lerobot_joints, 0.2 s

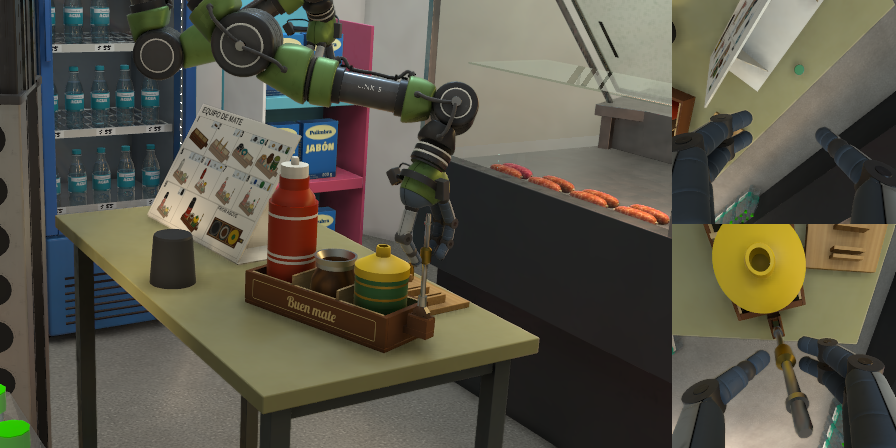R joints 14 35 47 -25 -103 -51, 613 -388 169, 11 8 -99, 81 57 13, 28, tips 0 -23 145, 12 22 146, -12 22 147. L joints -7 7 118 -38 -105 -127, 502 234 343, 0 0 -100, 46 89 0, 64, tips 0 41 146, 12 -40 147, -12 -40 147. Torso joints 827. Base. Camera 247 -1935 666, 13 95 -28, 99 -13 5
{"right_j1.pos": 14.4, "right_j2.pos": 35.2, "right_j3.pos": 47.0, "right_j4.pos": -24.7, "right_j5.pos": -103.3, "right_j6.pos": -50.9, "right_grip.pos": 22, "right_thumb_x.pos": 0.0, "right_thumb_y.pos": -23.0, "right_thumb_z.pos": 144.9, "right_index_x.pos": 11.5, "right_index_y.pos": 22.1, "right_index_z.pos": 146.3, "right_middle_x.pos": -11.5, "right_middle_y.pos": 22.2, "right_middle_z.pos": 146.7, "left_j1.pos": -7.1, "left_j2.pos": 7.4, "left_j3.pos": 117.5, "left_j4.pos": -38.2, "left_j5.pos": -104.6, "left_j6.pos": -127.2, "left_grip.pos": 51, "left_thumb_x.pos": 0.0, "left_thumb_y.pos": 41.1, "left_thumb_z.pos": 145.8, "left_index_x.pos": 11.5, "left_index_y.pos": -39.8, "left_index_z.pos": 146.7, "left_middle_x.pos": -11.5, "left_middle_y.pos": -39.6, "left_middle_z.pos": 146.9, "t1.pos": 827.5, "forward.pos": 0.0, "left.pos": 0.0, "turn_left.pos": 0.0}

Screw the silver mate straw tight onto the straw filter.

{"right_j1.pos": 13.2, "right_j2.pos": 30.1, "right_j3.pos": 55.6, "right_j4.pos": -32.4, "right_j5.pos": -90.2, "right_j6.pos": -81.2, "right_grip.pos": 22, "right_thumb_x.pos": 0.0, "right_thumb_y.pos": -23.4, "right_thumb_z.pos": 144.9, "right_index_x.pos": 11.5, "right_index_y.pos": 22.2, "right_index_z.pos": 146.3, "right_middle_x.pos": -11.5, "right_middle_y.pos": 22.5, "right_middle_z.pos": 146.6, "left_j1.pos": -7.1, "left_j2.pos": 7.4, "left_j3.pos": 117.5, "left_j4.pos": -38.2, "left_j5.pos": -104.6, "left_j6.pos": -127.2, "left_grip.pos": 51, "left_thumb_x.pos": 0.0, "left_thumb_y.pos": 41.3, "left_thumb_z.pos": 146.1, "left_index_x.pos": 11.5, "left_index_y.pos": -39.5, "left_index_z.pos": 146.7, "left_middle_x.pos": -11.5, "left_middle_y.pos": -40.0, "left_middle_z.pos": 146.9, "t1.pos": 827.5, "forward.pos": 0.2, "left.pos": 0.0, "turn_left.pos": 0.0}
